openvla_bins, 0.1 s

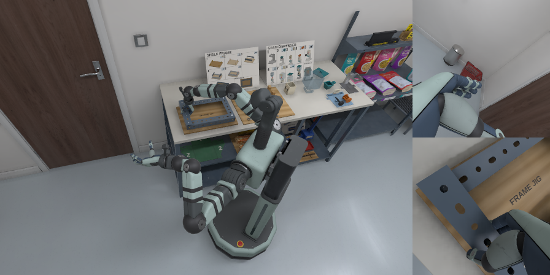R -155 -161 1671, -65 61 46, 69 21 69, 6, tips 11 28 104, 17 46 104, 3 47 104, -10 43 102. L -287 53 1108, -57 -62 54, 78 -61 11, 81, tips 13 10 103, 18 -89 104, 3 -89 105, -11 -90 102. Base. Camera 2081, 4 -64 -77

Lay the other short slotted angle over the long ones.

129 129 129 125 130 128 0 128 128 128 128 128 128 128 128 128 128 128 128 128 128 128 128 128 128 255 128 128 128 128 128 128 128 128 128 128 128 128 128 128 128
